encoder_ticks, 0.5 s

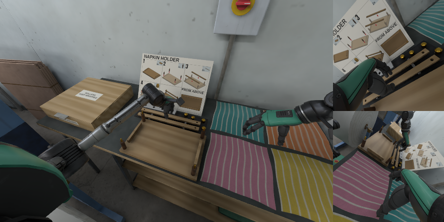R joints 54 39 -42 79 88 -82 -61, 534 -180 119, 1 0 -100, 9 100 0, 96, tips 15 -12 123, 21 106 124, 4 106 125, -13 107 122, -28 104 102. L joints 33 35 -29 98 26 -73 30, 571 221 74, 1 -1 -100, -100 -1 -1, 24, tips 15 -27 125, 24 -66 126, 6 -66 125, -10 -40 66, -21 -39 60. Torso joints 286. Base. Head 22 38. Camera 116 32 547, 68 30 -67, 37 -93 -3
2664,2497,1571,2950,3053,1115,1358,96,15,-12,123,21,106,124,4,106,125,-13,107,122,-28,104,102,2429,2448,1714,3160,2349,1222,2395,24,15,-27,125,24,-66,126,6,-66,125,-10,-40,66,-21,-39,60,286,0,0,2048,2298,2480

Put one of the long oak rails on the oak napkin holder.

2664,2497,1571,2950,3053,1114,1358,96,15,-12,123,21,106,124,4,106,125,-13,107,122,-28,104,102,2400,2449,1712,3125,2337,1279,2389,24,15,-27,125,24,-66,125,7,-66,125,-10,-40,65,-21,-39,60,286,0,0,2048,2300,2478
